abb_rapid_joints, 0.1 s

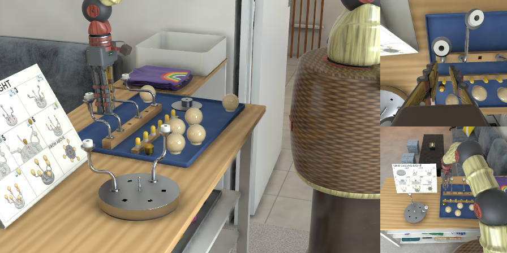R joints 5 47 22 66 2 49 14, 728 -50 995, -7 3 -100, -33 -94 0, 26. Torso joints 411. Base. Camera 436 1673 1602, 3 -93 -36, -100 -3 0
MoveAbsJ [4.6,47.0,21.6,65.9,1.8,49.1,13.7], vmax, fine, tool0;
g_MoveTo 26.0;
Set_torso [411.1];
Set_base [0.0,0.0,0.0];

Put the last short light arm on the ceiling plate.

MoveAbsJ [4.5,47.1,21.9,66.0,1.4,48.2,14.0], vmax, fine, tool0;
Set_base [0.1,0.0,0.0];
